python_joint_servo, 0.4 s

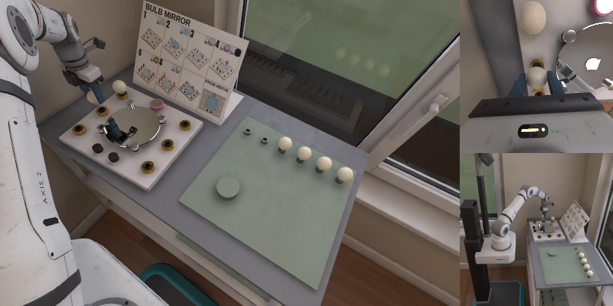R joints -54 56 67 0 57 -133, 463 555 103, 0 0 -100, 12 -99 0, 44. Torso joints 480. Base. Camera 205 -106 671, 50 26 -82, 56 -82 8
arm.servo_j([-0.942, 0.974, 1.165, -0.001, 0.995, -2.322])
arm.gripper.move(0.044)
torso.move(0.480)
base.move(0.000, 0.000, 0.000)

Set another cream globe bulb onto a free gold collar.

arm.servo_j([-0.940, 0.981, 1.173, -0.001, 0.981, -2.323])
arm.gripper.move(0.034)
